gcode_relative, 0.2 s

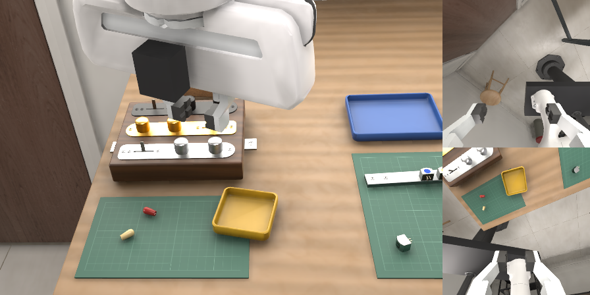R 508 -227 222, -1 0 -100, 24 -97 0, 24. L 421 574 333, 0 0 -100, 0 -100 0, 80. Camera 254 -507 488, 55 55 -63, 66 -74 -7

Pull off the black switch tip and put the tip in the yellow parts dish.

T1 G91 G1 X32.0 Y29.8 Z-17.4 A0.0 B-0.1 C4.8 S23.8
T2 G91 G1 X0.0 Y0.1 Z0.0
